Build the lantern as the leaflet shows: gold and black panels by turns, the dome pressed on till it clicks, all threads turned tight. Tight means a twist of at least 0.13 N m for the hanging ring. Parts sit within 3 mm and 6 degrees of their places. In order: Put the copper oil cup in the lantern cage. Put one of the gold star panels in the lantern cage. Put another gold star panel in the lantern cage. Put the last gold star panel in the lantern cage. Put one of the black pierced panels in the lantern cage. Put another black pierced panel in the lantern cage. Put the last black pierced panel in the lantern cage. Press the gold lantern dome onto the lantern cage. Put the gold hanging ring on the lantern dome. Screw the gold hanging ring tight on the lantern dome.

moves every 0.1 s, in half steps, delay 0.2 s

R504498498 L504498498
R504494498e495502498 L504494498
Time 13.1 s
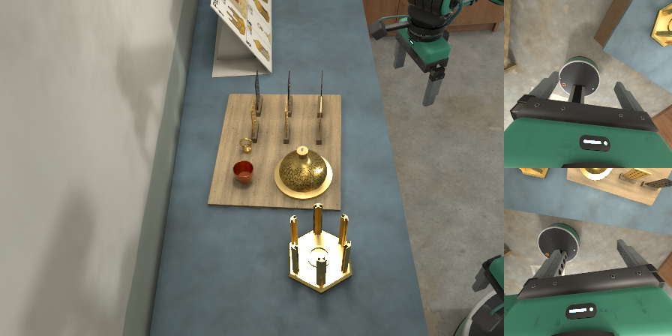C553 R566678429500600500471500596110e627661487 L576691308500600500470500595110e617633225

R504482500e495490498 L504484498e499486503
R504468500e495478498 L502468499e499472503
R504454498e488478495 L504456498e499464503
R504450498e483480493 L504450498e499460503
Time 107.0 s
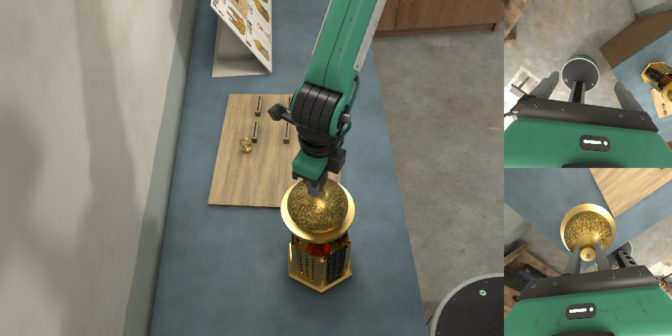C553 R513692373500600501553499585027e551577431 L574661271500600500435500576110e645603211

R504516498
R503508501
R503504501
hold
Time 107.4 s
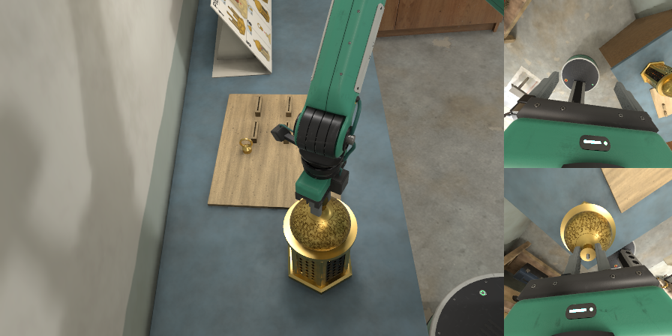C553 R513697370500600501553499585027e548579429 L574661271500600500435500576110e644603211

R504498498
hold
hold
R503496501
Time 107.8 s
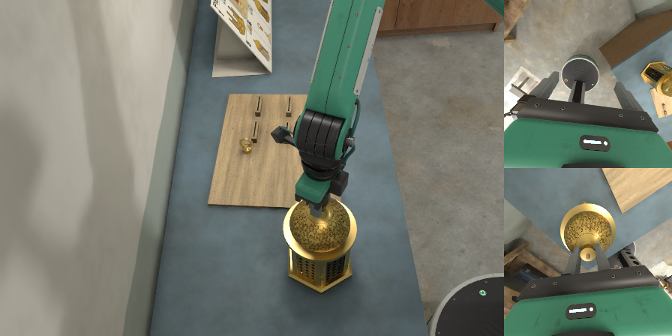C553 R513698370500600501553499585027e547579429 L574661271500600500435500576110e645603211

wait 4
R507494501
hold
R504496500
hold
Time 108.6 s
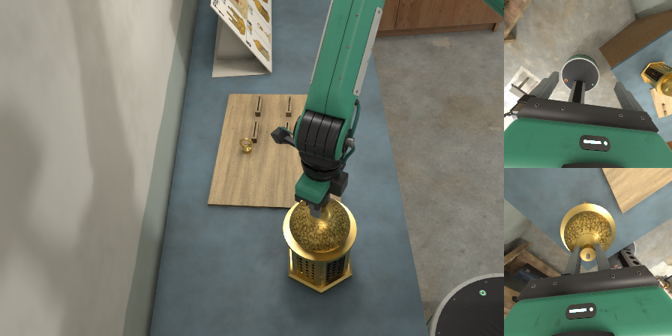C553 R513698370500600501553499585027e548579429 L574661271500600500435500576110e645603211

hold
R503496501
R503500501
R503504501
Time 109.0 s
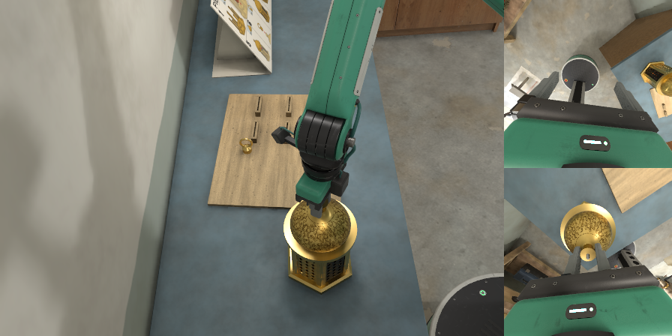C553 R513698370500600501553499585027e547579429 L574661271500600500435500576110e645603211

R504506500
R504506500
R504504500
R503502501
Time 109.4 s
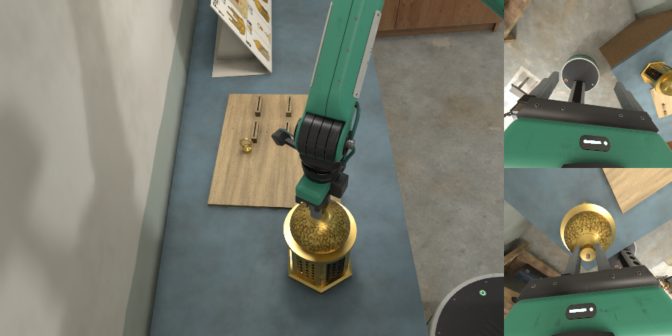C553 R513700370500600501553499585027e546580428 L574661271500600500435500576110e645603211

hold
R504496500
hold
hold
R504500500
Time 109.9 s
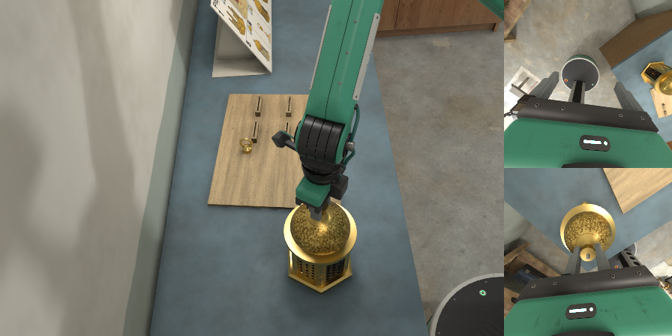C553 R513701370500600501553500585027e546581428 L574661271500600500435500576110e645603211

R504506500
R503510501
R503514501
R504518503
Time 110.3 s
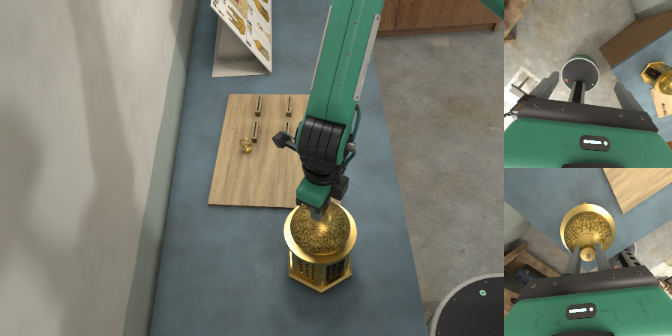C553 R513701370500600501553499585027e546581428 L575661271500600500435500576110e645603211

R504520503
hold
R504520503
hold
hold
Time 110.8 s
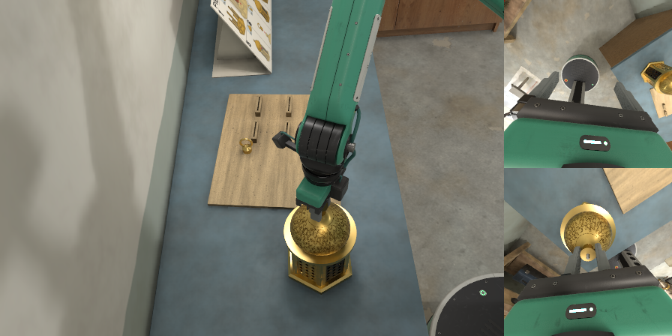C553 R513701370499600501553500585027e545581428 L575661271500600500435500576110e644603211

hold
R504522503
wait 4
R500498500500500500500
hold
hold
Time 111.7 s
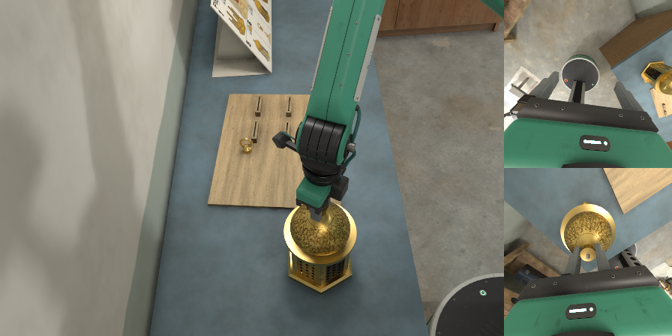C553 R513701370499600501553500585027e545581428 L575661271500600500435500576110e644603211

hold
R504494500
hold
hold
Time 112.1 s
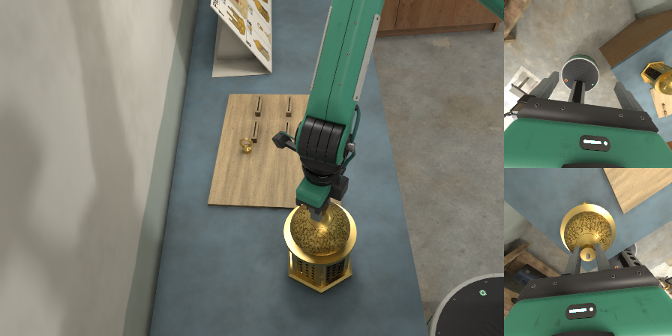C553 R513701370499600501553500585027e546581428 L574661271500600500435500576110e644603211

hold
R504496500500500500521
hold
hold
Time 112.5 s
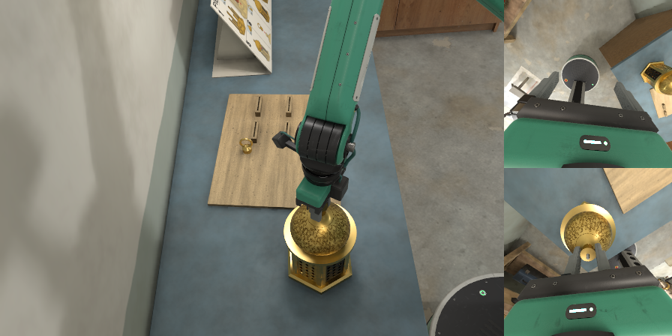C553 R513701370499600501553500585027e546581428 L574661271500600500435500576110e645603211

hold
hold
hold
hold
hold
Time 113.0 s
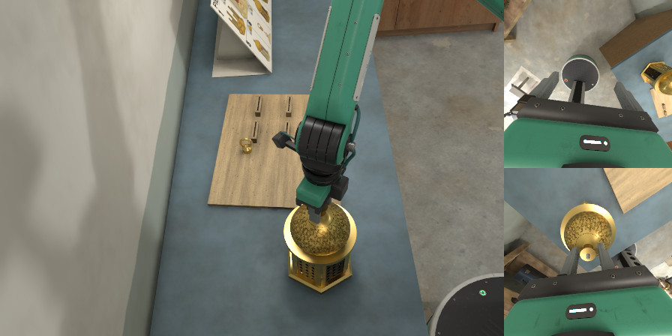C553 R513701370499600501553500585048e546581428 L574661271500600500435500576110e645603211

hold
hold
hold
R503486501
R503468501
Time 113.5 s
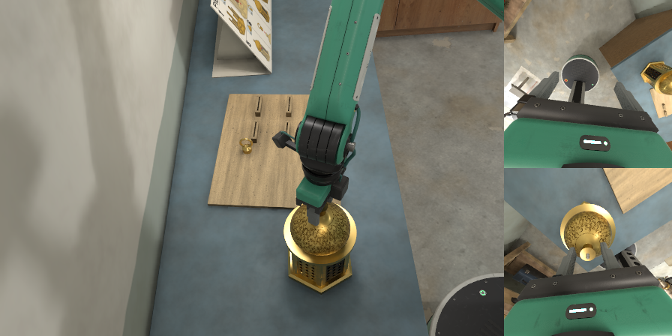C553 R513701370500600501553500585048e546581428 L574661271500600500435500576110e644603211

R503438501
R502416504500500500488
R498422514
R489442528
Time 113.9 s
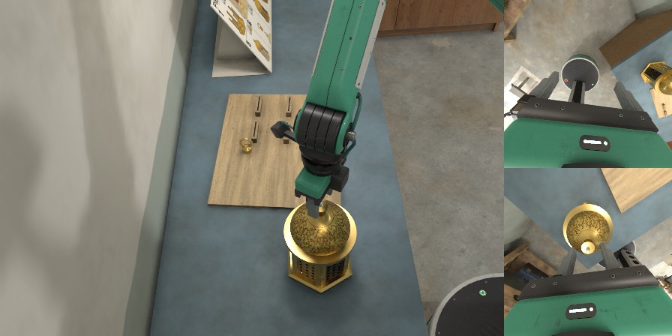C553 R513692370499600501553500585048e549578431 L574661271500600500435500576110e645603211

R476472550502502499500e521502528
R464496572e516514532
R460518585500502500500e511526535
R459532592500502500500e504532534
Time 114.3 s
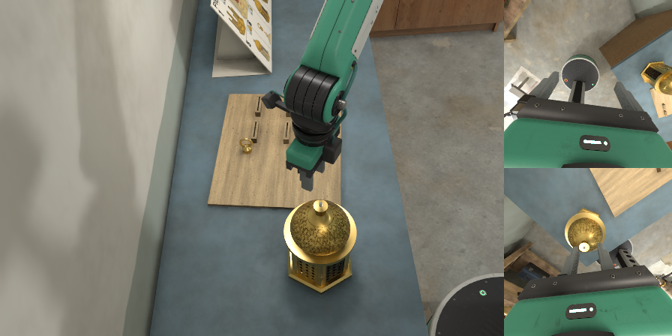C553 R509682378500600501554499584036e557576438 L575661271500600500435500576110e644603211

R461542591502504499500e496536527
R462548589e491540522
R461550587501502502500e490544521
R459550588501504502500e488546521
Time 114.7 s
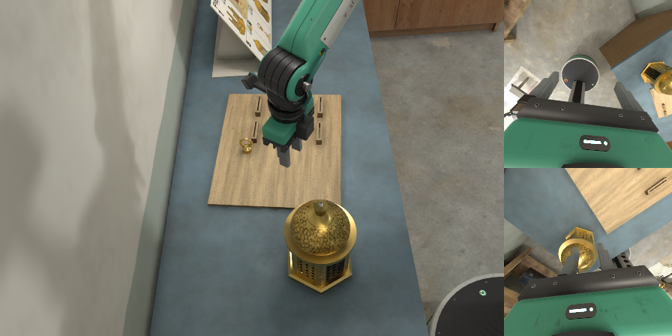C553 R498691400501600500556499583036e559584447 L574661271500600500435500576110e645603211

R460550590e486550521
R461550587500504500500e487552518
R460550590
R460550590
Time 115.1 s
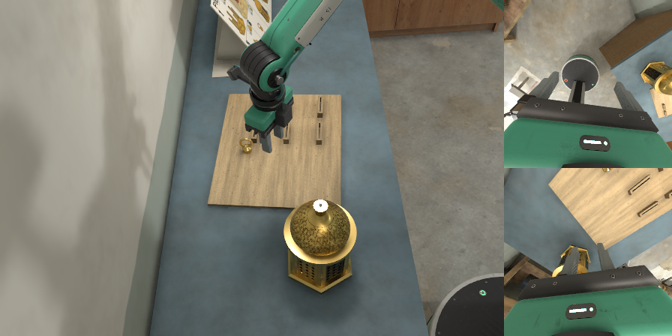C553 R490701417501600500557499582036e558591451 L574661271500600500435500576110e645603210

R459550588503502501500
R461552587503504501500
R464556583501504502500
R464562581501504502500
